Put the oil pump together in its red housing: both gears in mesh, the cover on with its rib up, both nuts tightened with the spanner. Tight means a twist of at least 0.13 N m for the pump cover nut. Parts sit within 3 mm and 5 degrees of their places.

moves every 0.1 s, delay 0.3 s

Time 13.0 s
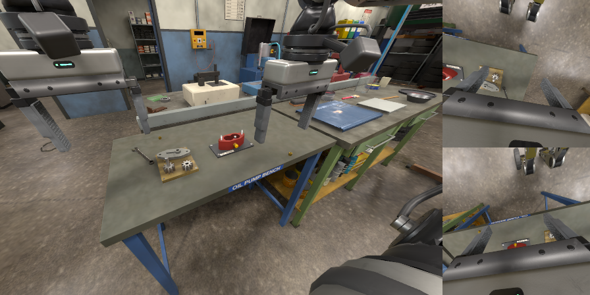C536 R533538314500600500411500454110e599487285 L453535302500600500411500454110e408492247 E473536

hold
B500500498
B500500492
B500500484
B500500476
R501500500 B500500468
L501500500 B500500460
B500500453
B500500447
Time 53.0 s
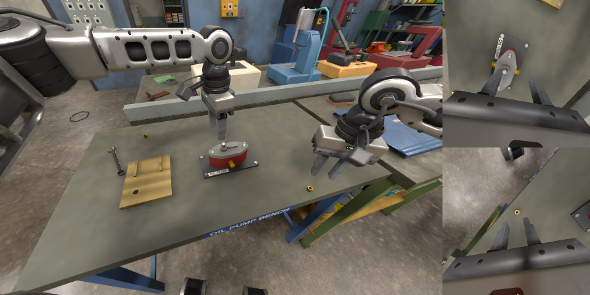C543 R567580306500600500405500531031e622536260 L496568338500600500457500590057e431513306 E507543

R500501500 L450502520500482501500e475502489
L450502520500482500496e478499489
L450500520500482500500
L451500520500482500495
L451502520500481500500
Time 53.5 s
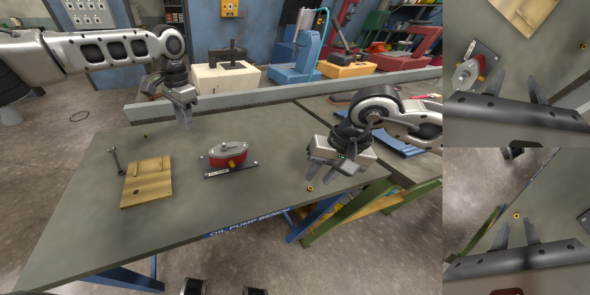C543 R567585306500600500405500531031e622538260 L469568348500600500430500571048e415515301 E507543

L450502520500481500496
L450501520500482501500
L454504518500484501497
L460510516500486500500e498505499
L469518513501488500500e499506501
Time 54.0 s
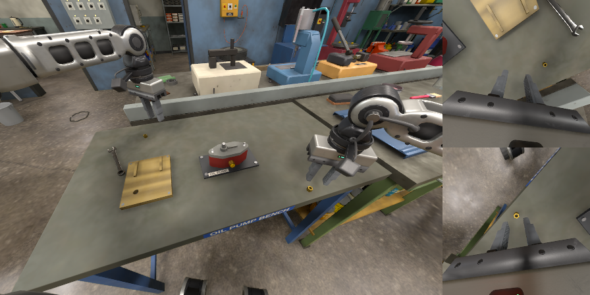C543 R567585306500600500405500531031e622538260 L443569359501600500410501543035e406517297 E507543

L480526508501492501500
L490529504500496501500
L496527502
L499519501
L500511500
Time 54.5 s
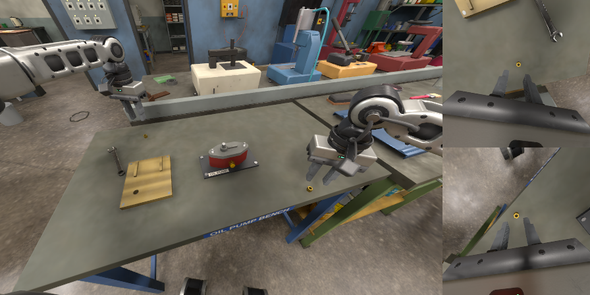C543 R567585306500600500405500531031e622538260 L424576367500600500402500520032e405520297 E507543

hold
L500502500
hold
hold
hold
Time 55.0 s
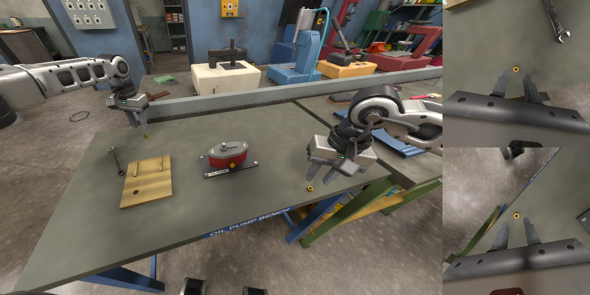C543 R567585306500600500405500531031e622538260 L422585367500600500402500519032e405525297 E507543

R500509500500500500494 L501508500500499500494
R500518499500501500491 L501517501500499500491
R499521499 L500521501
R499519499 L500519500
R499516500 L500516500
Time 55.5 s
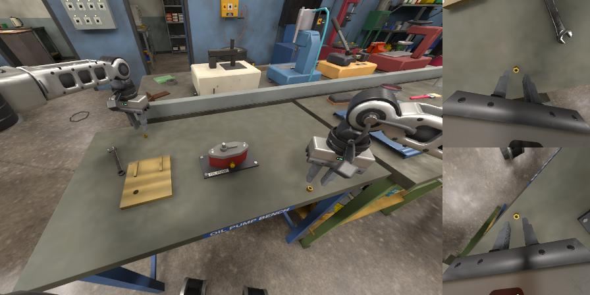C543 R567588306500600500405500531022e622539260 L423588367500600500402500518023e405525297 E507543

R500513500 L500513500500499500500
R500507500 L500507501
hold
L500500500
hold
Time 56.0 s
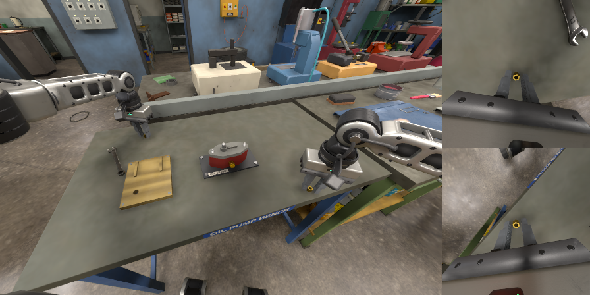C543 R566596306500600500405500532022e622542259 L422596367500600500402500517023e406530298 E507543

R500500500500500500478 L500500500500500500477
hold
hold
hold
hold
hold
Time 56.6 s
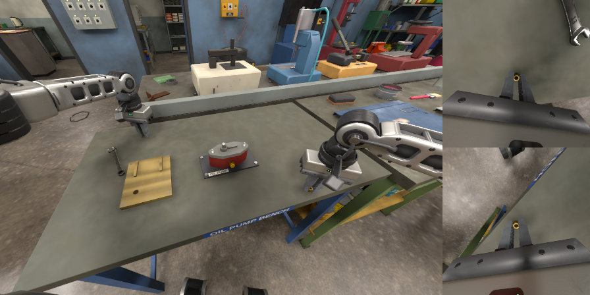C543 R566596306500600500405500532011e622542259 L423596367500600500402500518011e406530298 E507543

R500488500 L500487500e499491498
R500474500 L500472500e498484497
R500460500 L500457500e498481496
R500453500 L501451499e500479497
R497452503499498500500 L505451497500498500500
R493459505499496500500 L510458494500495500500
R487470509500492500500e489485518 L517470490500490500500
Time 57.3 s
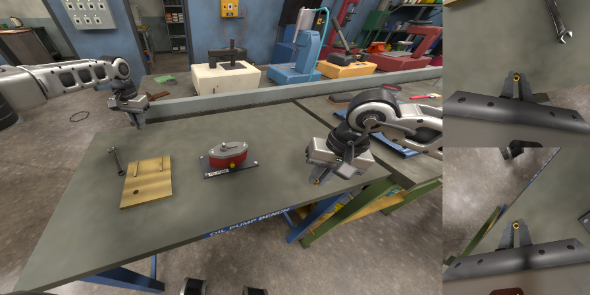C543 R567581306500600500405500532011e622537260 L423580367500600500402500517011e405522297 E507543

R481481513500488500500e486482520 L524480486499486500500e498493497
R475491517500485500500e482487524 L530489483499483500500e498492496
R472497520500483500500e478494527 L534495482500481499500e498492496
R470501521500481500500 L535498481500481499500e499493497
R469502521500481500500 L533498481500482500500
